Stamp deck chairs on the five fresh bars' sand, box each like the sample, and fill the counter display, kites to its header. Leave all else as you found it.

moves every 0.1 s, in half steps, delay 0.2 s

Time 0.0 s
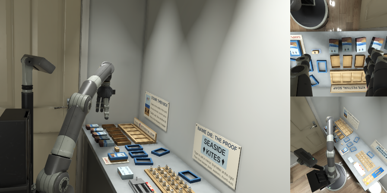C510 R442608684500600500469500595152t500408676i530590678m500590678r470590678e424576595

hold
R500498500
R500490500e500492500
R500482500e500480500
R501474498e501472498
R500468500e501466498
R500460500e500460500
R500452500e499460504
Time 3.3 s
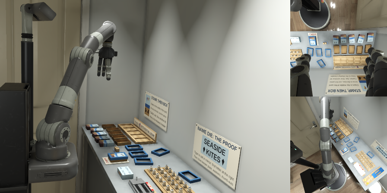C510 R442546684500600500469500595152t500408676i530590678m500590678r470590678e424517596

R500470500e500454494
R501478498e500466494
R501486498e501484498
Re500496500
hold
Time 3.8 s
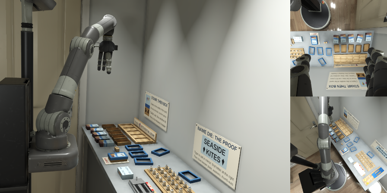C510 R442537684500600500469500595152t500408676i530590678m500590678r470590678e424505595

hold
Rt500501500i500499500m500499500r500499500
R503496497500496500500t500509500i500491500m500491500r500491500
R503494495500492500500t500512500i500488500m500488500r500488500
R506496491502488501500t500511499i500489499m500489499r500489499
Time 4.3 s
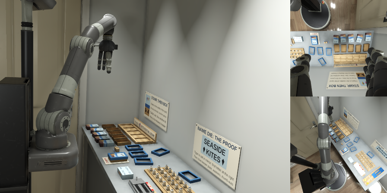C510 R442537684500600500468500595152t500409676i530589678m500589678r470589678e424505595

R510500486502480501500t500508499i500490499m500490499r500490499
R516506479502472501500t500507500i500489500m500489500r500489500
R521512477502466501500t500506500i500488500m500488500r500488500
R523520475501460502500t500507500i500488500m500488500r500488500
R524530473503458503500t500507499i500488500m500488500r500488500
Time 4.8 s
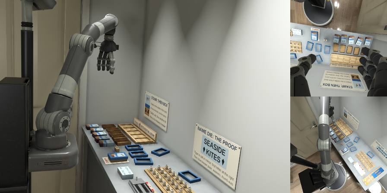C510 R445537681500600501451499587123t500424676i530570678m500570678r470570678e425502590

R524538471503458503500t500508499i500488500m500488500r500488500
R522542471501458502500t500509499i500488500m500488500r500488500
R524548473502458501500t500510500i500488500m500488500r500488500
R523556475502460501500t500511500i500488500m500488500r500488500
R521560475501462502500t500511500i500488500m500488500r500488500
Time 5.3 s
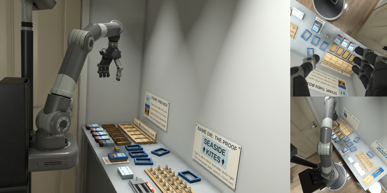C510 R452547673496600502420496560093t500435676i530551678m500551678r470551678e426498580

R521562477501462502500t500511500i500488500m500488500r500488500
R520566479501464502500t500510500i500488500m500488500r500488500
R518570478501466502500t500512500i500488500m500488500r500488500
R518574480499468502500t500512500i500495500m500495500r500495500
R518576480499470502500t500512500i500495500m500495500r500495500
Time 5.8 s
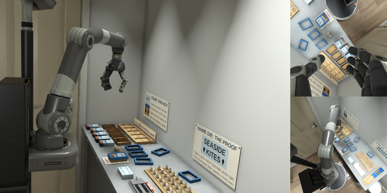C510 R457565667493600502404493527060t500450676i530533678m500533678r470533678e427496573

R517576482501472502500t500512500
R515576481501474502500t500512500
R515578483499476502500t500502500i500498500m500498500r500498500
R512580487500476500500t500508498i500495499m500495499r500495499
R512582487500478500500t500502500i500499500m500499500r500499500
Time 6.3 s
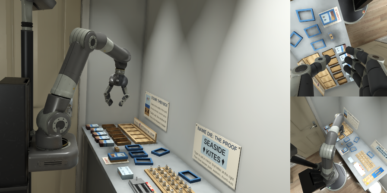C510 R462587662490600500400490499037t500467676i530527678m500527678r470527678e431496573

R512580487501480502500t500508498i500497499m500497499r500497499
R512580487501480502500t500501501i500502501m500502501r500502501
R512580487500480500500t500501501
R509582488500482500500
R509582490500484500500
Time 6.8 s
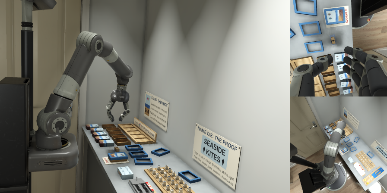C510 R465610658489599498403489479030t500471675i530525678m500525678r470525678e437500576

R509582490500484500500i500501500m500501500r500501500
R509580490500484500500e526524526
R506574491502488501500e524524525
R504566493502490501500
R505550495500492500500
